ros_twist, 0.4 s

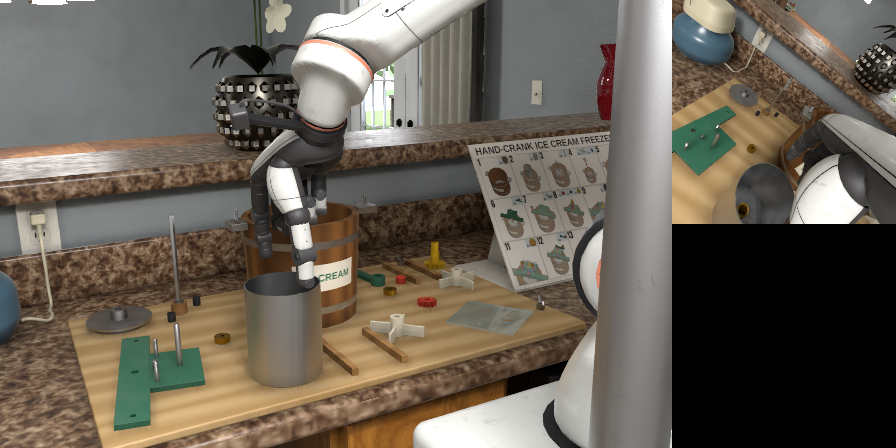R 457 211 176, 0 0 -100, 100 1 0, 82, tips 22 -4 177, 21 137 178, 9 62 105, -14 57 94, -30 55 85. Base. Camera -346 516 430, 88 -42 -24, -44 -90 -3

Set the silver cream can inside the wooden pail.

twist: {linear: {x: 0.004, y: 0.010, z: -0.064}, angular: {x: 0.00, y: 0.00, z: 0.00}}
gripper: {position: 0.082}
thumb: {thumb_x: 0.000, thumb_y: 0.000, thumb_z: 0.000}
index: {index_x: 0.000, index_y: 0.000, index_z: 0.000}
middle: {middle_x: 0.000, middle_y: 0.000, middle_z: 0.000}
ring: {ring_x: 0.000, ring_y: 0.000, ring_z: 0.000}
little: {little_x: 0.000, little_y: 0.000, little_z: 0.000}
cmd_vel: {linear: {x: 0.000, y: 0.000}, angular: {z: 0.000}}
